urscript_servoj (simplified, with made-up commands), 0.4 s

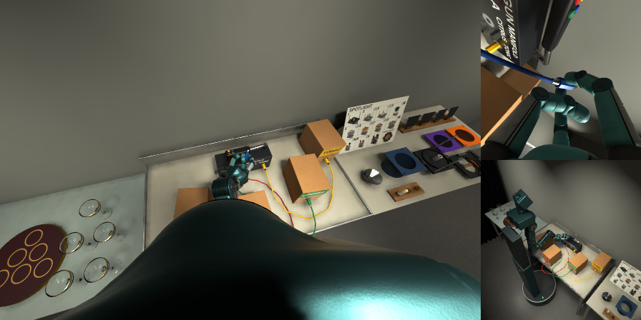R joints 0 -11 127 -22 -86 25, 469 -117 1079, 82 -52 -24, 26 -4 97, 24, tips 0 29 106, 13 8 153, -14 8 153. Torso joints 830. Base. Camera 96 -14 1709, 50 -11 -86, -20 -98 0
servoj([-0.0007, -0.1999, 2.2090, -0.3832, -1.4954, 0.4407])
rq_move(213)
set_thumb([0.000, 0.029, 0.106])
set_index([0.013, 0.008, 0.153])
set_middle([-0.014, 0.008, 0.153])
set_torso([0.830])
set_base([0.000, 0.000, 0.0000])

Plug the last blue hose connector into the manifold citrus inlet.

servoj([0.2392, -0.0684, 2.0575, -0.2175, -1.6556, 0.3133])
rq_move(239)
set_thumb([0.000, 0.030, 0.106])
set_index([-0.001, -0.001, 0.145])
set_middle([0.000, -0.001, 0.145])
set_base([0.000, 0.000, 0.0001])
